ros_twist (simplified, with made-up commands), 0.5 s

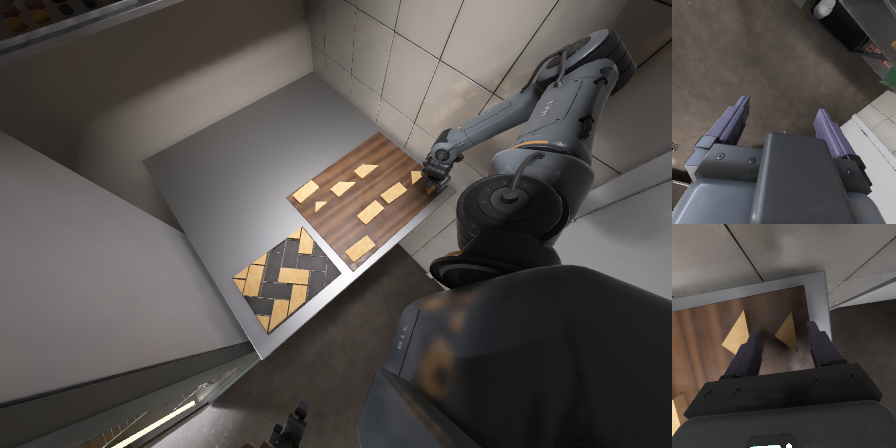R 50 -683 68, -17 -40 -90, -92 39 0, 63. L 170 250 37, 0 0 -100, 0 -100 0, 94. Base. Head -64 67. Camera 185 -52 842, 17 -35 -92, -90 -43 0

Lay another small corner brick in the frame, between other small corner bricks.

right_twist: {linear: {x: 0.001, y: 0.002, z: -0.040}, angular: {x: 0.00, y: 0.00, z: 0.00}}
right_gripper: {position: 0.063}
left_twist: {linear: {x: 0.000, y: 0.000, z: 0.000}, angular: {x: 0.00, y: 0.00, z: 0.00}}
left_gripper: {position: 0.094}
cmd_vel: {linear: {x: 0.000, y: 0.000}, angular: {z: 0.000}}
head: {pan: 0.00, tilt: 0.00}
